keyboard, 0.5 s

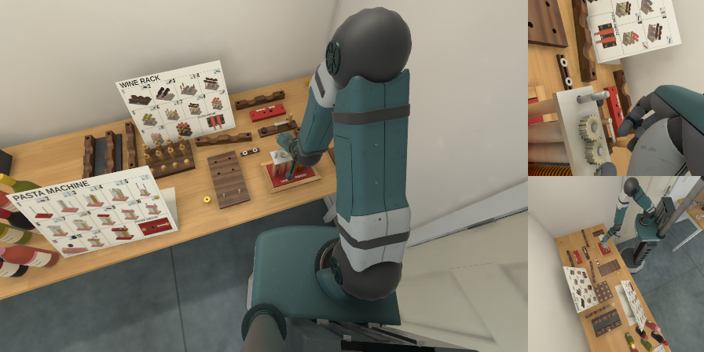R 102 746 482, 32 90 29, -65 -1 76, 22, tips 17 21 106, 17 72 107, 6 44 74. Base. Head 4 64. Camera 929, 0 90 44, 100 0 0

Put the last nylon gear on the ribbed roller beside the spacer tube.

> r17 x1
